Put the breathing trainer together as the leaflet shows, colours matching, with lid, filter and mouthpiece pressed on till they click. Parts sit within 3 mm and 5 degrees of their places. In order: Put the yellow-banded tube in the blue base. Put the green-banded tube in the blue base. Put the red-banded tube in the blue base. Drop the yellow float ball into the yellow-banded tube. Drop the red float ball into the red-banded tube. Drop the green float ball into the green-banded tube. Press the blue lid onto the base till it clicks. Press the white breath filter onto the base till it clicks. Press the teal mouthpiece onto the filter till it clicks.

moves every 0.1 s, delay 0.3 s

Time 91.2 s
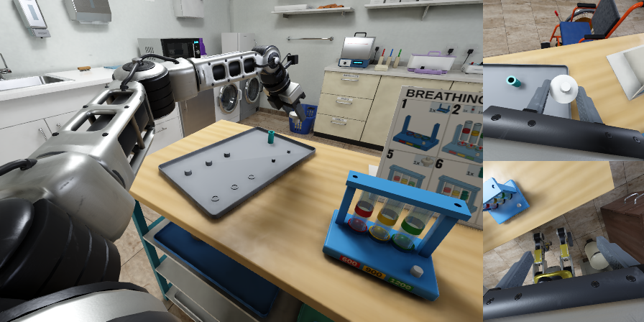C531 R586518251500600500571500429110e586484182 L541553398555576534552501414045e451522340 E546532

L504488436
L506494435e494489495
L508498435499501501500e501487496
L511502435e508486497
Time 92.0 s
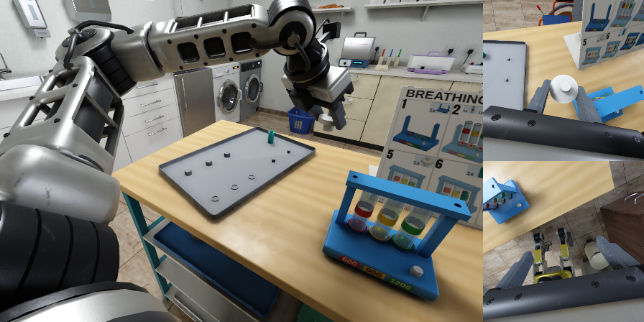C531 R586518251500600500571500429110e586484182 L546544346555577533551501414045e446512336 E546532

L521521442e546482493
L524526446e553487491
L528532452499501500500e558494488
L531538462e558503487
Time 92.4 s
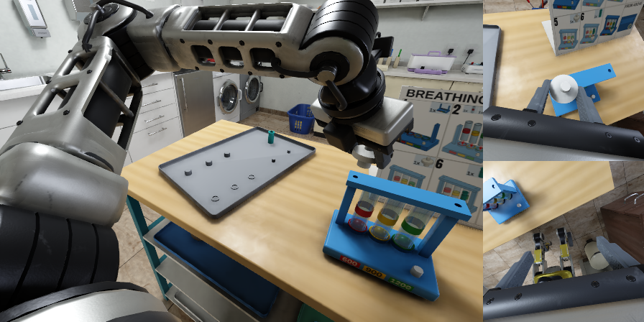C531 R586518251500600500571500429110e586484182 L554552315556576533550501413045e462505334 E546532

L531542473e553512488
L527540491
L520535506
L511527509
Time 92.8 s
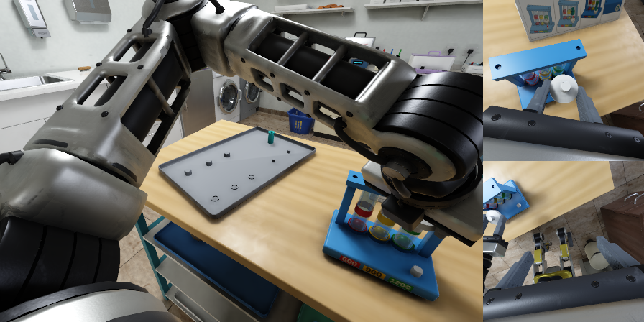C531 R586518251500600500571500429110e586484182 L566566299555577532549501413045e488505329 E546532

L504519505
L501510502
hold
hold
